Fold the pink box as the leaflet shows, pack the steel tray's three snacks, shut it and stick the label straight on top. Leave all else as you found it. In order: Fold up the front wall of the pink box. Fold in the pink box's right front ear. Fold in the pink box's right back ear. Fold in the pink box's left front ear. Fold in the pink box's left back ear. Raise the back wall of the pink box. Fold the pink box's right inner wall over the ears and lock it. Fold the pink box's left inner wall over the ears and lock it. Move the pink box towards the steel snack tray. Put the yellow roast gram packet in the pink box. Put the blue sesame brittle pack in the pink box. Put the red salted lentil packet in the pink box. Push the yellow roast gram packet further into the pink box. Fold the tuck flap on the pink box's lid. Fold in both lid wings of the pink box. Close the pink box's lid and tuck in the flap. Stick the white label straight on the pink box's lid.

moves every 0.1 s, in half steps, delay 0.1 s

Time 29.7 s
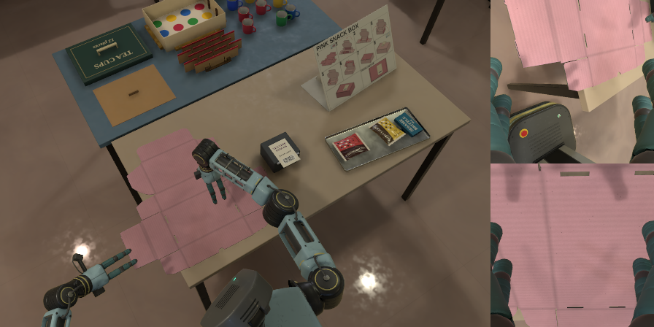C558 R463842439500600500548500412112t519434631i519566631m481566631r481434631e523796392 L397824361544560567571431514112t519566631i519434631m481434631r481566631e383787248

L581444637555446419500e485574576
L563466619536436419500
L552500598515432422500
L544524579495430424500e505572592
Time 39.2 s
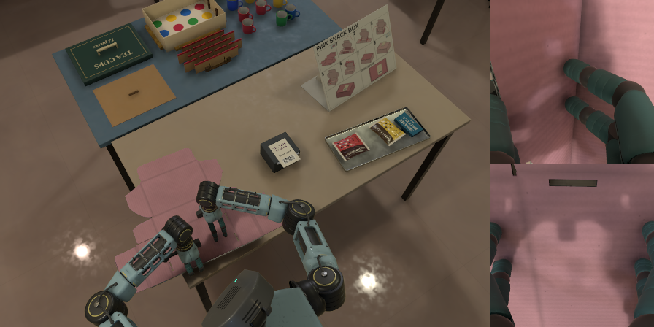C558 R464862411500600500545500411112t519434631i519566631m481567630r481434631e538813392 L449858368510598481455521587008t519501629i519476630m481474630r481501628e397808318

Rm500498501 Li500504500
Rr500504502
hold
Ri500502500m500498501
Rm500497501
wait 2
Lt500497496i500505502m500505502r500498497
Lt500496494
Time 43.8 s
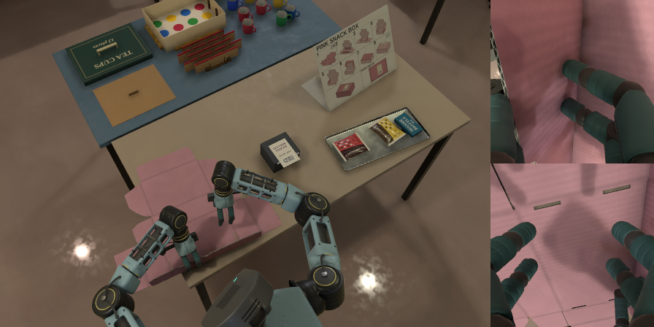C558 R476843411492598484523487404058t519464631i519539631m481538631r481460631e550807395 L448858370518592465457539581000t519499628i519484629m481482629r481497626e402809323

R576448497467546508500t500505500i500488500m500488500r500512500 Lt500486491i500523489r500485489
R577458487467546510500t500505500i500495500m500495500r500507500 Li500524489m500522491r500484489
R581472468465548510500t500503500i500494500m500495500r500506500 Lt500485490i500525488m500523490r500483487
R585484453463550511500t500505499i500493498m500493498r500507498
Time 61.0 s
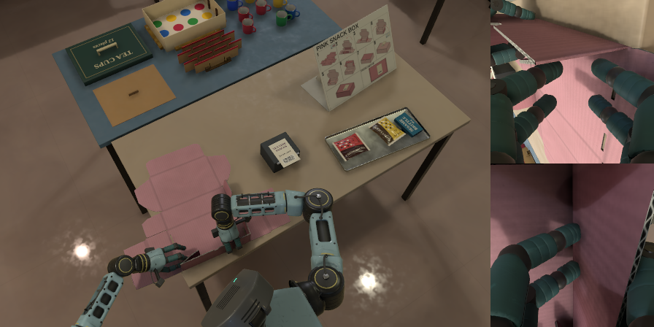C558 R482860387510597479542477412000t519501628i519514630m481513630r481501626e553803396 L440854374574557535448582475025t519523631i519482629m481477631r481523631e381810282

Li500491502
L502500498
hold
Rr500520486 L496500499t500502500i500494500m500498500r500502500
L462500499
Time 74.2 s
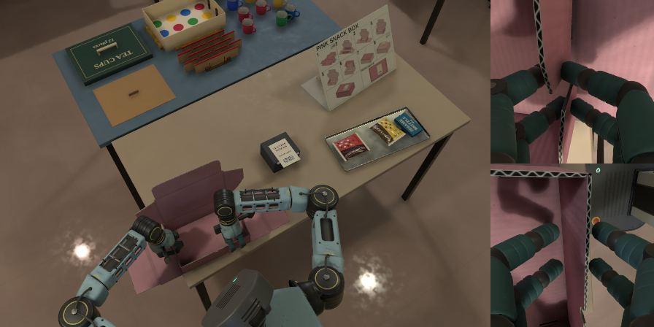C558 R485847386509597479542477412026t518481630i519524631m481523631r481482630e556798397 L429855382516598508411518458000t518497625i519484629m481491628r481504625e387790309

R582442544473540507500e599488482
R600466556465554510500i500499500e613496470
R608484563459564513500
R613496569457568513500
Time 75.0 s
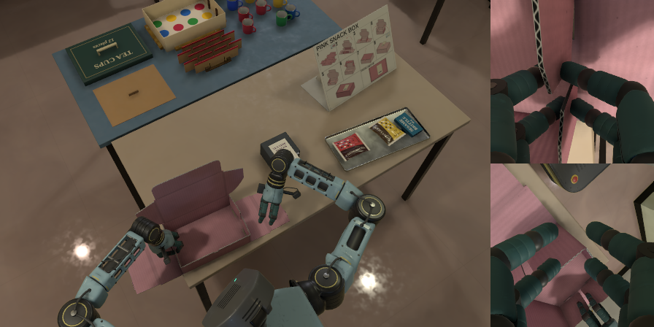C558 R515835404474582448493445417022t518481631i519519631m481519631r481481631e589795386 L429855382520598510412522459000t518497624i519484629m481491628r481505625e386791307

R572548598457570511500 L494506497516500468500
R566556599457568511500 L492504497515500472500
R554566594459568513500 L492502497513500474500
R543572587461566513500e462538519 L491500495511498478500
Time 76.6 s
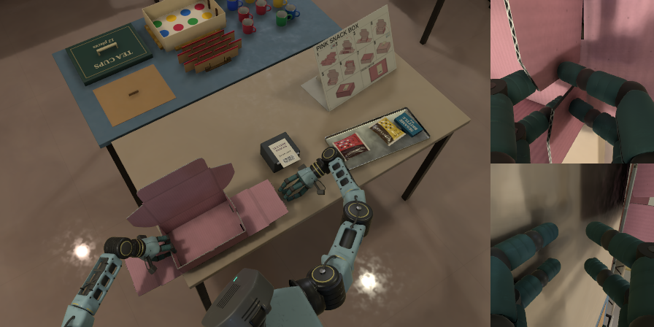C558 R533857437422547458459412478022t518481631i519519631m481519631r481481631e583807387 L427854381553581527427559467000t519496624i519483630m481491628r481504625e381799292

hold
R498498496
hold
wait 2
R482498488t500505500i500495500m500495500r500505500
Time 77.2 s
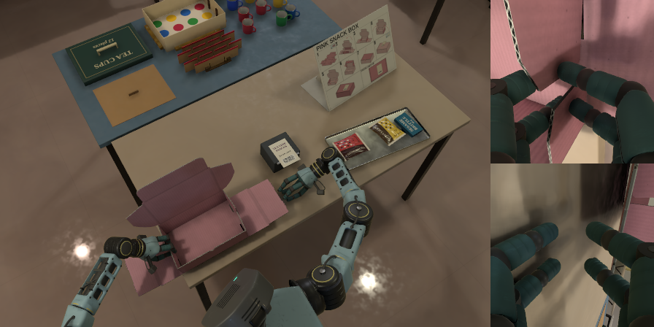C558 R532857436422547458459412478022t518481631i519519631m481519631r481481631e583807387 L427854381553581527427559467000t519496624i519483630m481491628r481504625e381799292

R465498478
R452498468500502500500t500502499i500496499m500496499r500503499
R452498468t500508497i500486495m500486495r500513495
R465498476t500503499i500494498m500495498r500505498
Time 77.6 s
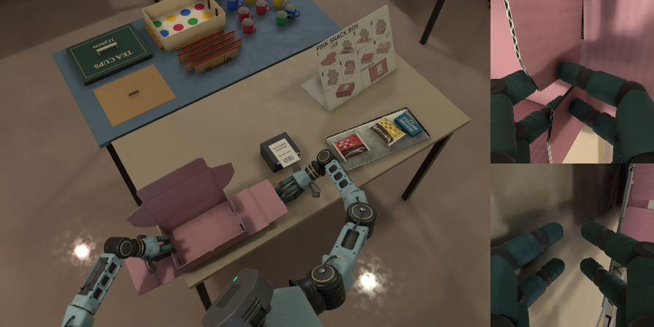C558 R527857433422547459459412478013t518485630i519515631m481515631r481485631e585807385 L427854381553581527427559467000t519496624i519483630m481491628r481504625e381799292

Rt500508498i500489496m500489496r500511496
Rt500497502i500506503m500506503r500495503
R498498496i500507503m500508504r500494503
Rm500511504
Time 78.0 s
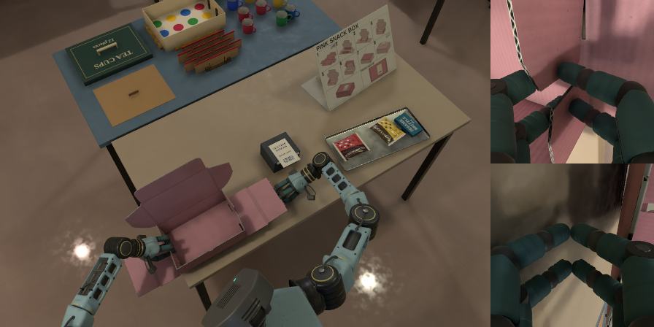C558 R523857431422547459459412478002t518490630i519508629m481508629r481491629e587807384 L427854381553580527427559467000t519496624i519483630m481491628r481504625e381799292

R500498496m500508502
Rm500506501
Rt500488500i500512500m500516500r500488500 L504500500492500513500
Rt500476500i500523500m500529498r500476500 L510502501478500537500e513466557
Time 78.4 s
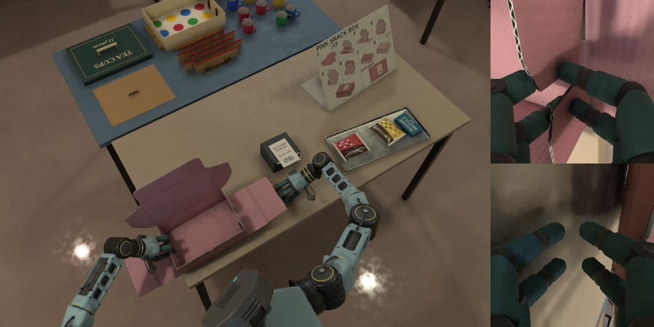C558 R523857431422547459459412478012t518486631i519514631m481518632r481486631e588807384 L427854381553581527427559467000t519496624i519483630m481491628r481504625e380799292

R500496498t500474500i500527500m500536496r500473500 L515504506467500560500
R502492500m500531494 L517504508459500578500
R504490501t500485499i500511499m500522494r500486499 L515506508458500584500
R502490500t501486499m500512496r500486499 L515508508456500584500
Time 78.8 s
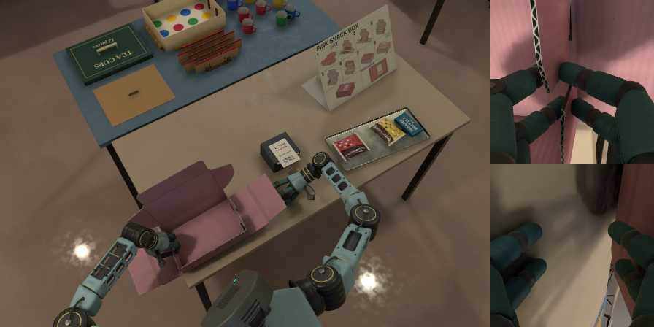C558 R523856431422547459459412478057t518466631i519539632m481552629r481467631e588807384 L428855381523597510412525459000t519495624i519483630m481491628r481505625e384793303

R496486497t501487500m500504499r500487500e504498500 L513512508456498584500e607462632
R487482494t501488500m500499501r500488500e506484501 L513514506456500586500m500513493
R479476493t500490500m500495502e506484501 L509514505465500573500m500511494r500491496
R471466491m500493502r500493499 L506512499478500547500i500516495m500507497r500488495
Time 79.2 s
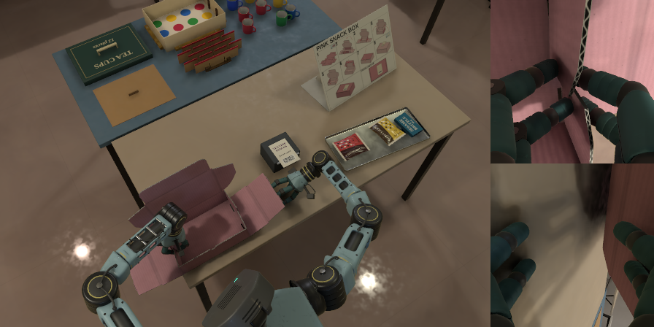C558 R522853431422547459458412478070t519455631i519542631m481555628r481455631e589805384 L430855382476596486413472459000t518498625i519483629m481495625r481510627e399786325

R462458488t500504500i500494500m500489503r500506500 Li500516495m500509496r500489495
R458452487t500517500i500482499m500478502r500522499 L497510494
R456454485t500526498i500470495m500468498r500535496
R455458481t500501500i500505500m500500501r500499500
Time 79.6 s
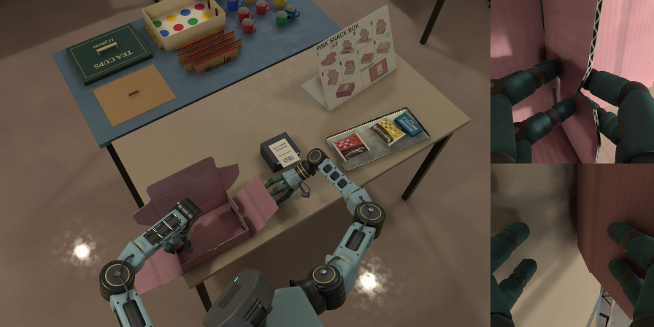C558 R516847429422547459458412478055t519461631i519533631m481537631r481463631e590803384 L430855383463591480418458461000t518499626i519483629m481497625r481511628e409785332

R455462477m500511501r500489501 L500510496498502500500
R452466474m500520501
R448470472i500511500m500516499r500491500
R446476470i500506500m500512499
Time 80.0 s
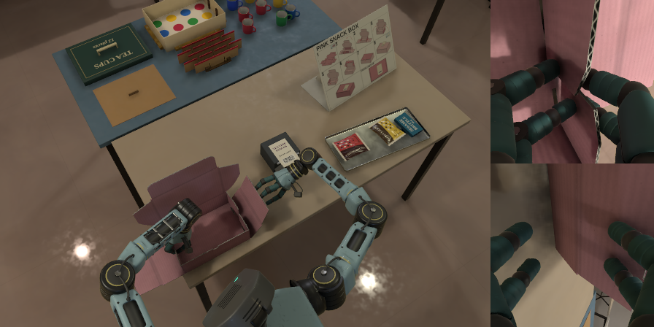C558 R509841426422547459458412478064t519459631i519539631m481540631r481460632e591801383 L430855383463591480418458461000t518499626i519483629m481497625r481511628e409785332

R444480469502500498500i500502500m500509499
R442484469503500496500
R444488469505500491500m500503500
R444492471507500489500m500501500
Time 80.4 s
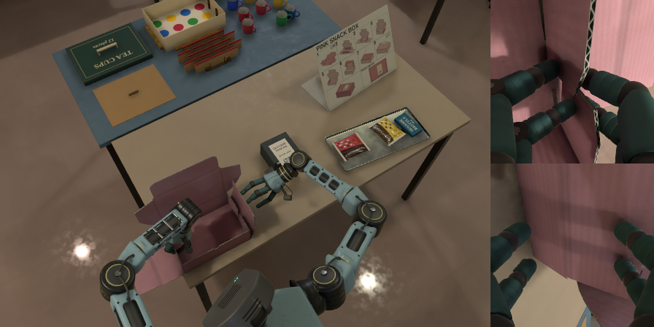C558 R499838421423549460457413477068t519458631i519542631m481548630r481458631e590801384 L430855383463591480418458461000t518499626i519483629m481497625r481511628e409785332

R446498470510500481500m500499500e482488514
R448504472513500474500m500498500e478484517
R452508474516500468500m500497501
R457510475520500463500m500496501
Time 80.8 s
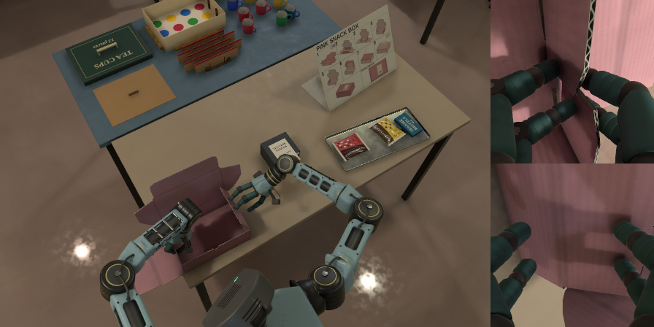C558 R491838416429559463447420473067t519458631i519542631m481547630r481458631e588799386 L430855383463591480418458461000t518499626i519483629m481497625r481511628e409785332

R465512480521500461500m500496500
R472514485521500461500m500496500
R478516489522500463500
R485518492520500463500
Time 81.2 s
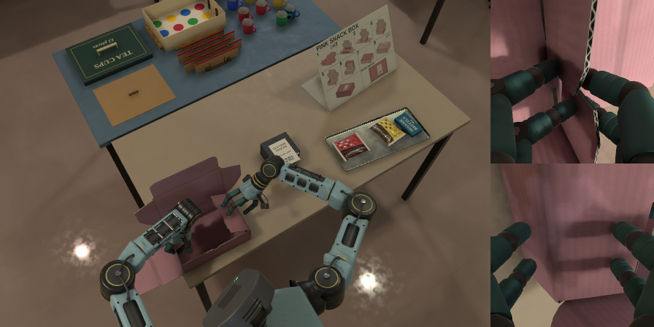C558 R486840414444577470432436464067t519458631i519541631m481543631r481458631e582797389 L430855383463591480418458461000t518499626i519483629m481497625r481511628e409785332

R489520493518502466500
R491522495516502470500i500501501
R494522497515500472500
R496524497513500474500e465488514
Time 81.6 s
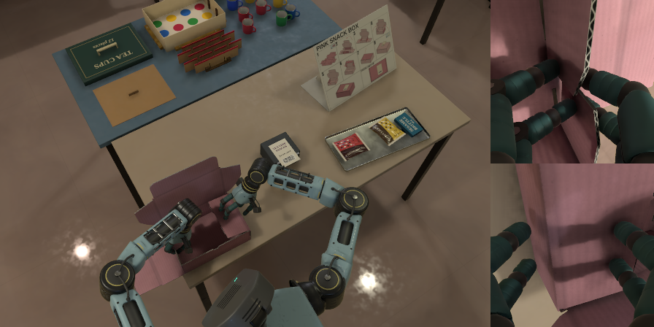C558 R484844413460589479421454459068t519458631i519542631m481543631r481458631e577795392 L430855383463591480418458461000t518499626i519483629m481497625r481511628e409785332

R498520498510500481500
R498514498
R498506498503500496500
Rm500498500
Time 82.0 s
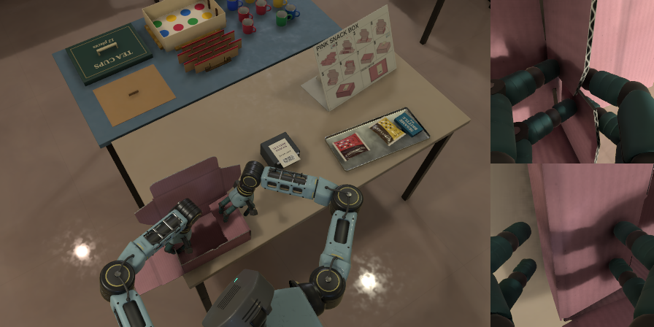C558 R484847413469594484417465457068t519458631i519542631m481543631r481458631e573793394 L430855383463591480418458461000t518499626i519483629m481497625r481511628e409785332

hold
hold
R496508497503498494500t500505500i500501500m500499500r500505500 L497508494503500492500
R495516495505498489500m500500501 L497508494508500483500
R495522493508496487500t500505500m500500501r500505500 L495506495511500476500
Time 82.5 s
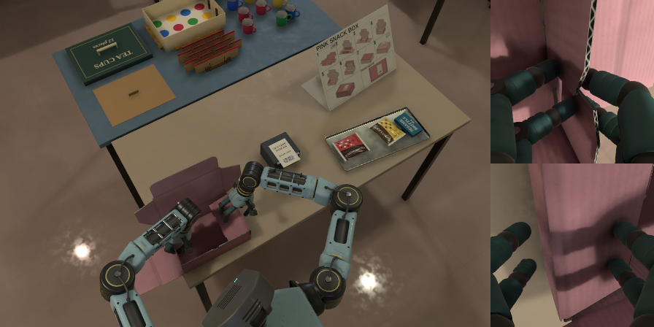C558 R484847413470594484417466456067t519459631i519542632m481542631r481458631e572793394 L430855383464591480418459461000t518499626i519483629m481497625r481511628e409785332

R497524492508498485500t500505500m500501500r500505500 L495506493513500474500
R499522492508498487500t500505500r500505500 L495506495513500474500
R501520494506500487500t500505500r500505500 L495506495513500472500
R503516496505500489500t500505500r500505500 L495504495513500472500
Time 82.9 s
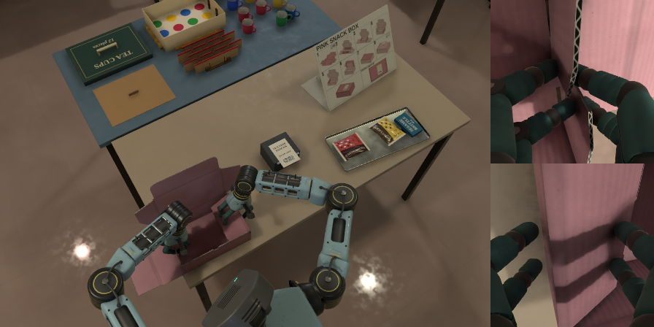C558 R484851412477597488415474454061t519466631i519543631m481543631r481464631e569793395 L430855382477596487413473459000t518498625i519483629m481497625r481511628e401786327

R503514496505500491500t500505500r500505500 L495504495513500472500
R506512497503500494500t500505500r500505500 L495504495515500474500
R506512497503498496500t500505500r500505500 L496504497513500474500
R508512497t500505500r500505500 Le479506474
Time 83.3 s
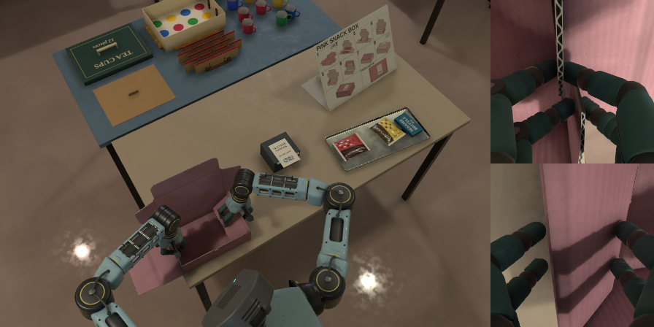C558 R485853412482598491414480453055t519472631i519543631m481543631r481469631e568793396 L429855382492600495410491457000t518496624i519482629m481496625r481510628e395787320

R508512499500500500500t500505500i500501500r500505500 L498504498505500489500
R508512499498500502500t500499500r500505500
R510512501497500504500t500498500r500505500
R508510499497500506500r500505500
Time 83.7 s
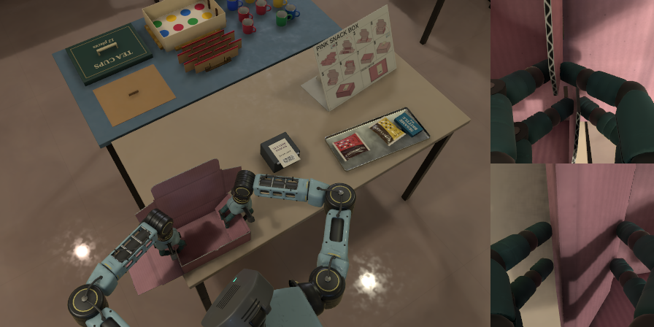C558 R486855412483598491414480453052t519476631i519544631m481543631r481475631e568793395 L429855382500600499410500457000t519496624i519482630m481496626r481510627e392788317

R508510501495500509500r500505500
R508510501495500511500r500505500
R508510501493500511500i500501500r500505500
R508508501495500511500m500499500r500505500
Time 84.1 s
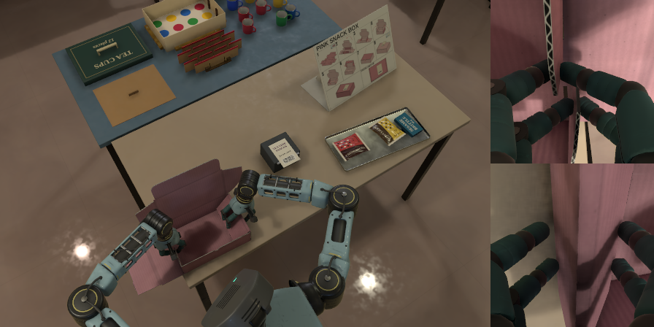C558 R487857412478597488415475453055t519474631i519545631m481544631r481480631e571795394 L429855382500600499410500457000t519496624i519482630m481496626r481510627e392788317

R508508501495500509500t500505499i500492500m500491500r500507498
R506506499497500506500t500514496i500476498m500475498r500519492
R504502500497500504500t500522492i500462493m500461493r500529484
Rt500519492i500464492m500463491r500529483
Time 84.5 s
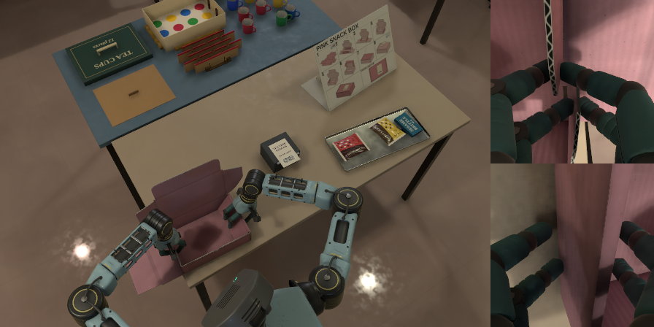C558 R488858412473595485417469454046t519479630i519541631m481540631r481486630e574796393 L429855382500600499410500457000t519496624i519482630m481496626r481510627e392788317

Rt500518493i500469489m500468488r500530483
R498496498t500512496i500474490m500473489r500530482
Ri500482494m500481493
R498496498500498502500t500506498i500487496m500486495
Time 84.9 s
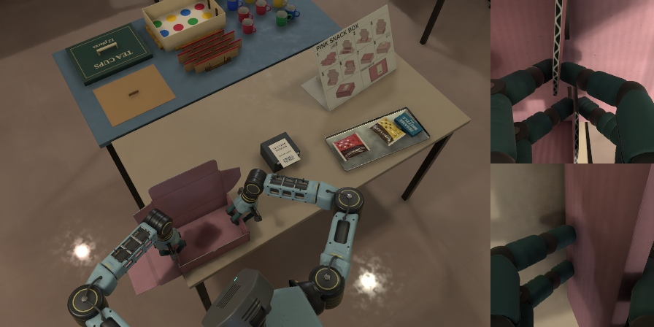C558 R489858413472595485417468455004t519496624i519517628m481516627r481495627e575796393 L429855382500600499410500457000t518496624i519482630m481496626r481510627e392788317

Rt500506497i500487495r500526482
Ri500486494m500485494
hold
R500500496499500504500r500526482
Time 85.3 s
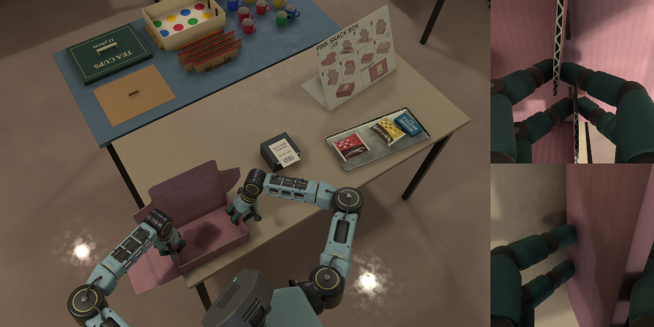C558 R488858413472595485417468455004t519497625i519518628m481517628r481496627e574796393 L429855382501600499410500457000t518496624i519482630m481496626r481510627e392788317

R498506496495500511500
R498510496494500515500
R498512496492498517500
R498510496494498515500i500486495
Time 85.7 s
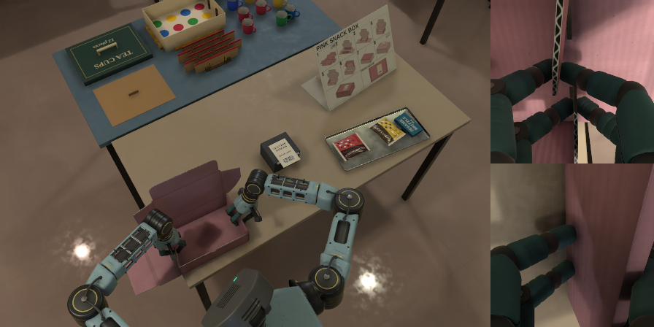C558 R488859413468593483418464456004t519497625i519517628m481517628r481496628e575797393 L429855382500600499410500457000t518496624i519482630m481496626r481510627e392788317

R498512496494498513500t500507497r500526482
Ri500487495
hold
Rm500486495
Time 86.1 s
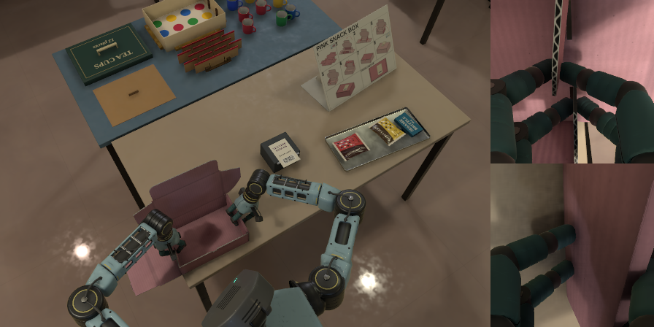C558 R488859412466592482419462456005t519496625i519517628m481517628r481495628e576798392 L429855382500600499410500457000t518496624i519482630m481496626r481510627e392788317

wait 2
R500512496495498507500t500503499i500493498m500492498r500522486
R500514496497498506500t500501500i500498500m500497499r500519489
R498514496497498504500t500499501i500501501m500500501r500516491
R498516496497498504500t500498502i500503502m500501501r500514493
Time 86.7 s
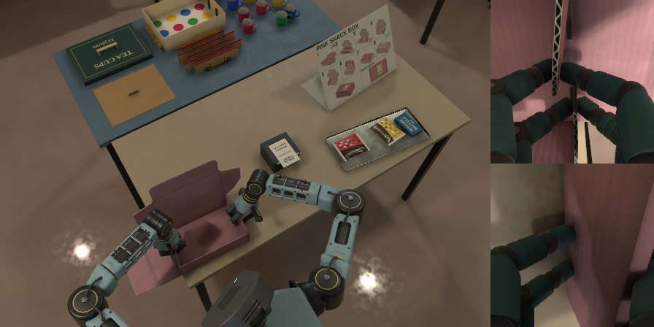C558 R488860413467593483419462456006t519496625i519519628m481518628r481495628e576798392 L429855382500600499410500457000t518496624i519482630m481496626r481510627e392788317

R497516494497498504500t500497502i500502501m500501501r500513494
Rm500501500r500512494
Rt500498501r500511495
R500514496496498502500i500499500r500510495
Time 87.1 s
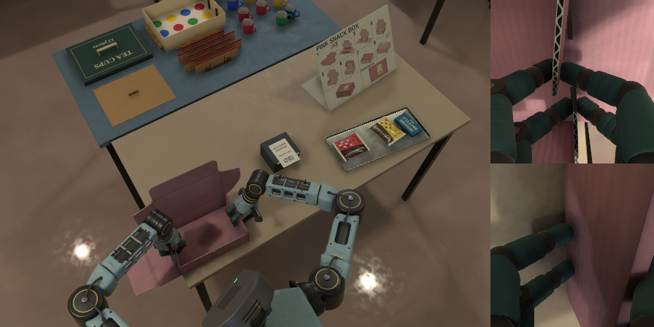C558 R488860413466593483419462456014t519493627i519524630m481523629r481496627e576798392 L429855382500600499410500457000t518496624i519482630m481496626r481510627e392788317

Rt500498501i500498499m500497499r500507497
Ri500498500m500497500r500507498
Rt500498501
Rm500498500r500507498
Ri500498500r500507498
hold
Rm500498500
R500500500500500500500 L500500500
hold
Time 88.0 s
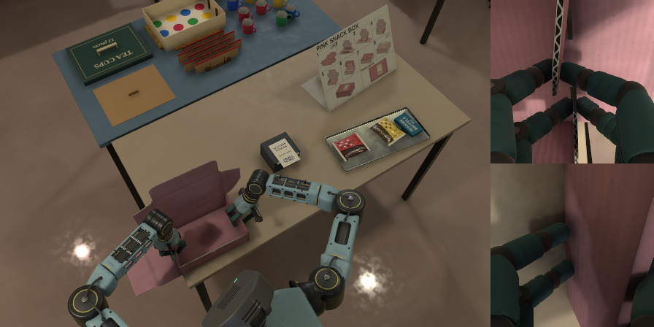C558 R488860413466592482419462456018t519491628i519525630m481523629r481495627e576798392 L429855382500600499410500457000t518496624i519482630m481496626r481510627e392788317

hold
hold
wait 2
Ri500499500
hold
